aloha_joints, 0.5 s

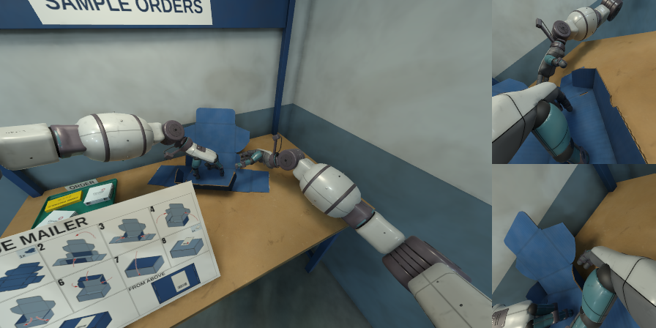R joints 72 29 -49 89 72 -42 77, 827 69 79, -10 96 -27, 91 -2 -42, 119, tips 21 -29 143, 30 144 144, 6 146 145. L joints 118 49 -109 86 126 -46 -60, 776 203 30, 0 -2 -100, -20 98 -2, 62, tips 22 -2 153, 22 -114 154, 8 -54 93. Torso joints 424. Base. Head 3 40. Camera 226 4 566, 76 4 -64, 5 -100 0
[2.062, 0.849, -1.897, 1.497, 2.196, -0.805, -1.051, 0.52, 0.022, -0.002, 0.153, 0.022, -0.114, 0.154, 0.008, -0.054, 0.093, 1.262, 0.504, -0.856, 1.561, 1.259, -0.729, 1.340, 1.00, 0.021, -0.029, 0.143, 0.030, 0.144, 0.144, 0.006, 0.146, 0.145, 0.424, 0.000, 0.000, 0.000, 0.051, 0.698]

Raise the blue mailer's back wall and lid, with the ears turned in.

[2.027, 0.840, -1.890, 1.478, 2.189, -0.787, -1.074, 0.52, 0.021, -0.001, 0.154, 0.022, -0.115, 0.155, 0.008, -0.054, 0.093, 1.285, 0.446, -0.888, 1.534, 1.196, -0.740, 1.413, 1.00, 0.021, -0.030, 0.142, 0.030, 0.145, 0.143, 0.006, 0.147, 0.144, 0.424, 0.000, 0.000, 0.000, 0.051, 0.698]
